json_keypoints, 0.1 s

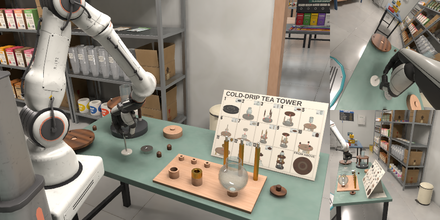R 437 -89 121, 1 0 -100, 50 86 0, 0, tips 24 53 154, 26 76 157, 9 63 91, -14 60 82, -31 59 74. Camera -640 -561 731, 89 24 -39, 23 -97 -5
{"arm": {"points": [436.7, -88.5, 241.0, 432.4, -97.5, 121.0, 442.5, -80.2, 121.0], "thumb": [24.2, 52.8, 154.4], "index": [26.2, 76.4, 156.7], "middle": [9.2, 63.0, 91.5], "ring": [-14.4, 60.1, 81.5], "little": [-30.8, 58.6, 74.1]}}

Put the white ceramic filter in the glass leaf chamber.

{"arm": {"points": [471.7, -77.2, 280.4, 467.1, -86.1, 160.4, 477.5, -68.4, 160.5], "thumb": [25.4, 56.2, 153.5], "index": [26.6, 73.0, 154.8], "middle": [9.2, 62.8, 92.0], "ring": [-14.8, 60.4, 80.8], "little": [-30.3, 58.6, 74.1]}}
